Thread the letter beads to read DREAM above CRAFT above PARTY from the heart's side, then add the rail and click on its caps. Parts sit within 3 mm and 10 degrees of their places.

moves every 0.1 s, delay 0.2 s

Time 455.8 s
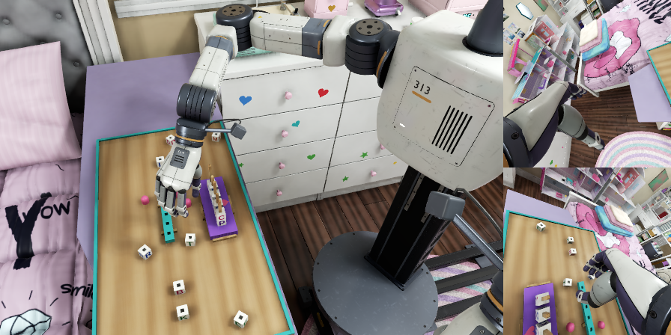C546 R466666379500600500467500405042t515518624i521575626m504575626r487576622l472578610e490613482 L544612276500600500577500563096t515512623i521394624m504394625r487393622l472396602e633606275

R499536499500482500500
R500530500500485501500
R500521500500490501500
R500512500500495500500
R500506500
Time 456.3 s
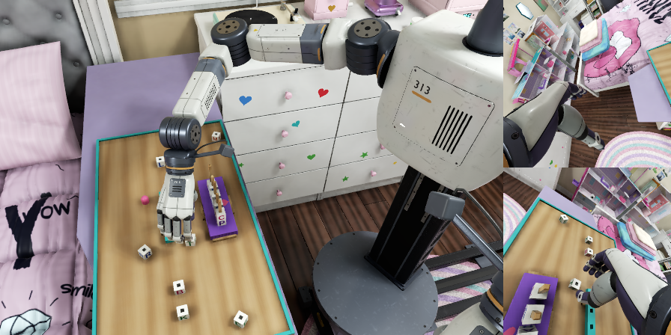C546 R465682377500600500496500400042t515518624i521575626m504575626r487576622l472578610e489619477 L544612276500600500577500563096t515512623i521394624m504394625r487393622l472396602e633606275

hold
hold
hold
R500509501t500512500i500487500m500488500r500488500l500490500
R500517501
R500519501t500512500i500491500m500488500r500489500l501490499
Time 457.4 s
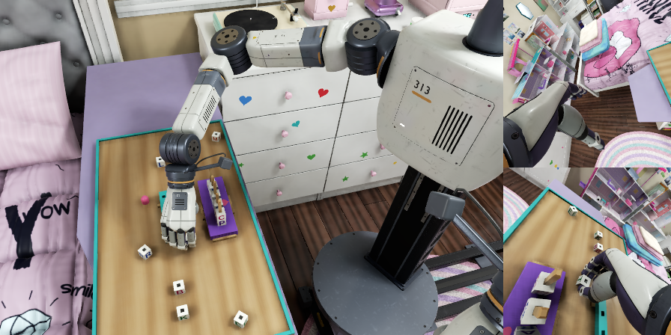C546 R465691377500600500499500400020t515528625i521563626m504563626r487561622l472563609e489622475 L544612276500600500577500563096t515512623i521394624m504394625r487393622l472396602e633606275

R500487500500506500500e499490504
R500474500499512500500t501513497i499491498m500495499r500498500l500498500
R500464500499517500500t501512497i500491498m500495499
R501461501500519500500
R500459500500520500500
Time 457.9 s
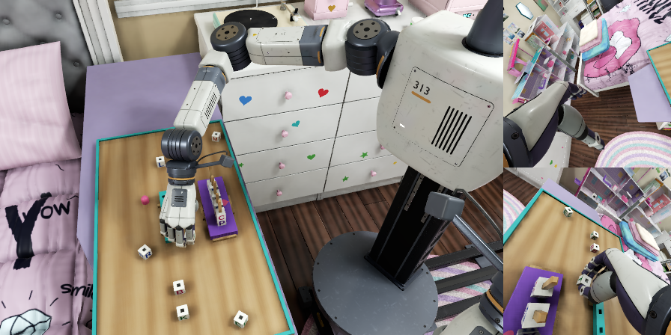C546 R465685377500600499488499401017t515530624i521562626m504563626r487556622l473558609e489618478 L544612276500600500577500563096t515512623i521394624m504394625r487393622l472396602e633606275

R500459500500520500500t501511497
R501460502500520500500t501510497i499492497
R502460507500520500500t501509498
R504465516500520500500i500493498m501496499
R506472524500520500500t502512497i500493498
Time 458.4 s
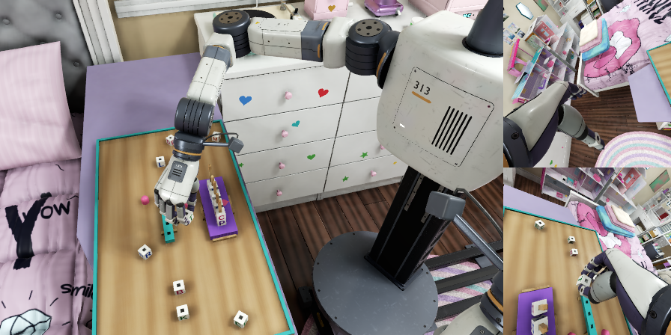C546 R465665378499600499455499411017t515529624i521562626m503562626r487555622l473557609e490612482 L544612276500600500577500563096t515512623i521394624m504394625r487393622l472396602e633606275

R508483532500520500500
R509491537500519500500
R509499539500519500500t501510497
R509502539500520500500i500494498
R510503539500520500500t501509498m500497498
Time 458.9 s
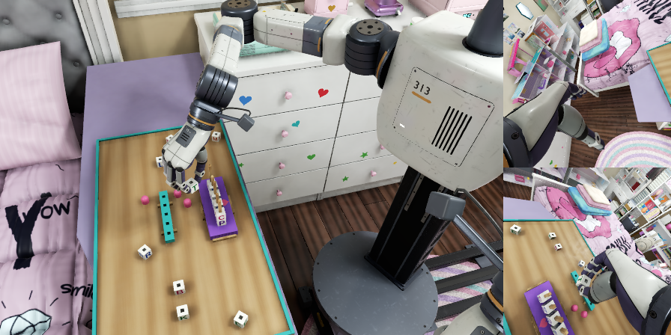C546 R469654392499600499428498431018t515529624i521562626m504562626r487555622l473557609e496608494 L544612276500600500577500563096t515512623i521394624m504394625r487393622l472396602e633606275

R510505539500520500500t501510498
R510508539500520500500t501512497i499492498m500496498
R509512536500519500500t501513497
R506516526501516500500
R504518516501512500500
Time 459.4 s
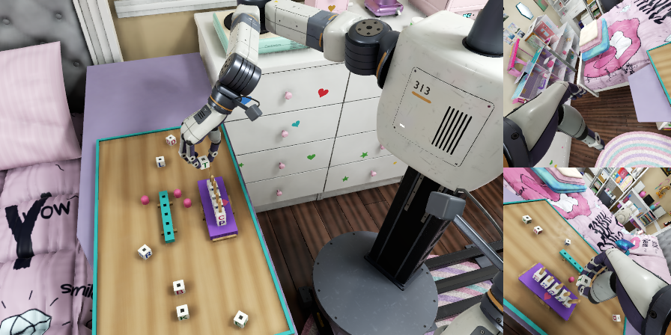C546 R473657412498600499408497460018t515529624i521562626m504562625r487555622l473557609e506606507 L544612276500600500577500563096t515512623i521394624m504394625r487393622l472396602e633606275

R502515507500507500500t501511497
R500509502500503500500t501510498i500493498m500497499
Rt501509498
Rt501508498i500494498
Rt501507498
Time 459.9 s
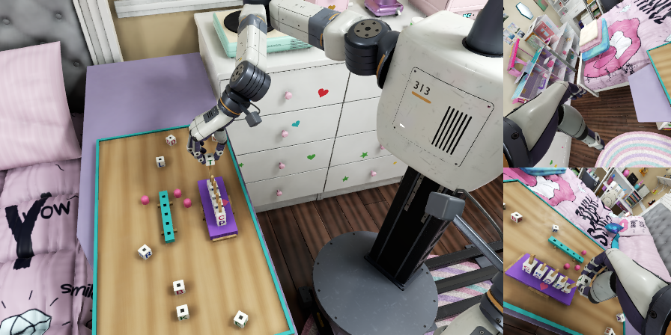C546 R475663417497600499403497474018t515529624i521562626m504562625r487555622l473557609e507606507 L544612276500600500577500564096t515512623i521394624m504394625r487393622l472396602e633606275

Rt501506498i499495498m500498499
hold
R500501500500500499500t501510497i500494498m500497499
R499503500500499498500t501513497i500493498
R498504499t501514497i500492498
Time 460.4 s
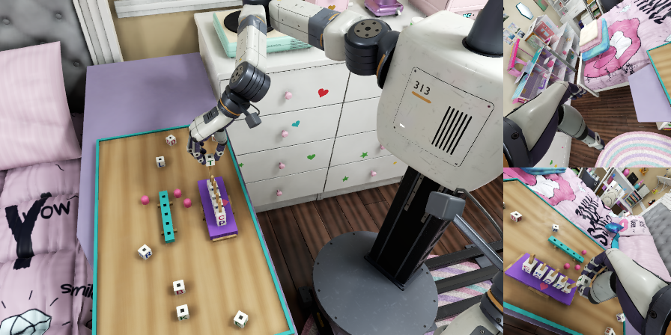C546 R475663417498600499403498474018t515528624i521562625m504562625r487555622l473557609e507606507 L544612276500600500577500563096t515512623i521394624m504394625r487393622l472396602e633606275

R499505500m500496499
R500507500
R501510500t501511497
R500514500t501509498i499493498m500496499
R500520500t501507498i499494498m500497499
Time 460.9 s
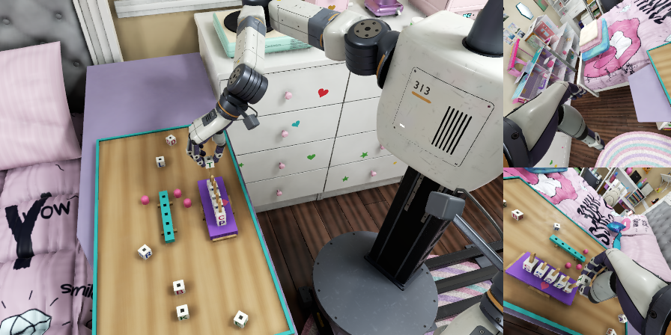C546 R474666417499600499404499473017t515530624i521562626m504562626r487555622l473557609e507606507 L544612276500600500577500563096t515512623i521394624m504394625r487393622l472396602e633606275

R500524500t501506499
R500527500t500505499i500495499m500498499
R500524500
R500518500i500496499
R500511500t500505499
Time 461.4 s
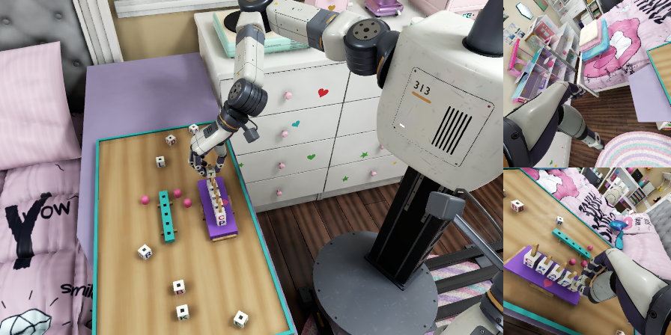C546 R474677417499600499404499473018t515528625i521562626m504562626r487555622l473557609e505609505 L544612276500600500577500563096t515512623i521394624m504394625r487393622l472396602e633606275

Ri500497499
Rt500504499m500499499
hold
hold
R500501500t500502500i500498500m500499500
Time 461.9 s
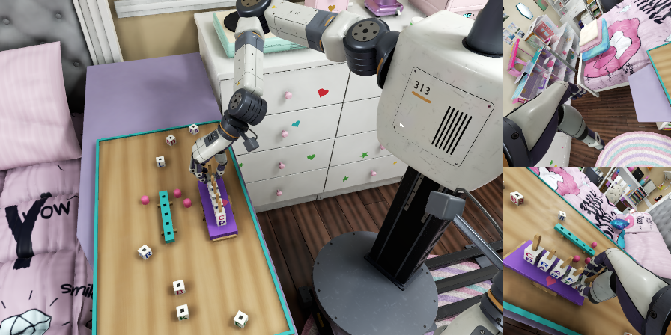C546 R474681417499600499404499473019t515528625i521562626m504562625r487555622l473557609e505609505 L544612276500600500577500563096t515512623i521394624m504394625r487393622l472396602e633606275

Rt500501500i499500500m500500501
Rt500498500i500502500m500502500r500502500l500502500
R500497501t500496500i500504500m500504500r500505500l500505500
R499485502t500490499i500512499m500510499r500516500l500515500
R497470504i500512500m500511500r500514500l500514501
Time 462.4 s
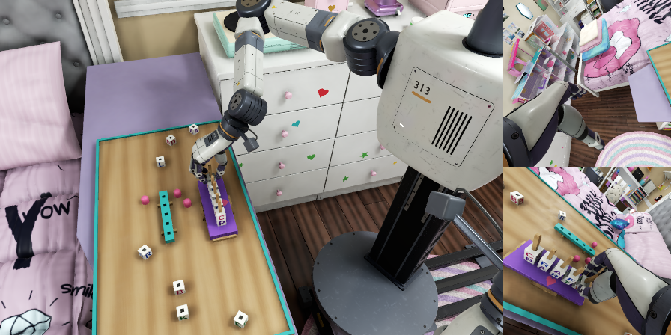C546 R474681417499600499404499473022t515527625i521563626m504564626r487556622l473558609e505609505 L544612276500600500577500563096t515512623i521394624m504394625r487393622l472396602e633606275

R490461514500497500500l500511500
R482461526500494499500t500498500i500503500r500508500l500508500
R473472539500491499500e536482531
R468486546500489500500e538487529
R465496550499488500500t500501500
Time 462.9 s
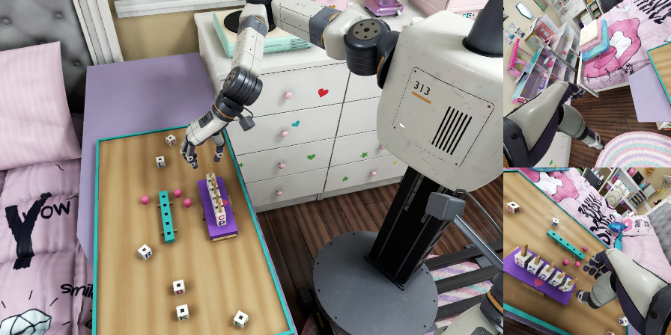C546 R469666425500600500405500468043t515517624i521575626m504575626r487574622l472576609e515602514 L544612276500600500577500563096t515512623i521394624m504394625r487393622l472396602e633606275

R464499551500487500500
R464500552500487500500
R465501551500487501500
R465508550500487501500
R467517546501487501500
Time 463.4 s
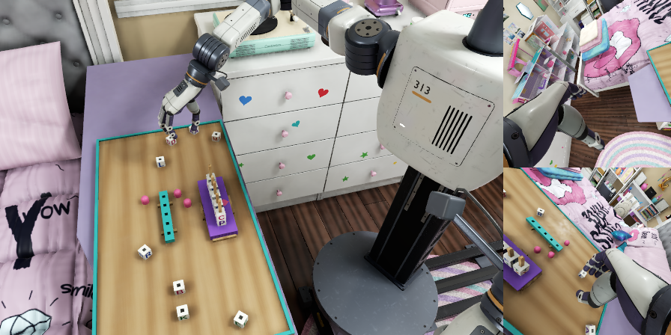C546 R452664449501600499414500449042t515518624i521575626m504575626r487576622l472578609e528597522 L544612276500600500577500563096t515512623i521394624m504394625r487393622l472396602e633606275

R476532534501487500500
R485543521500488500500
R493541510500490500500
R498532503501493501500
R500518500501496501500
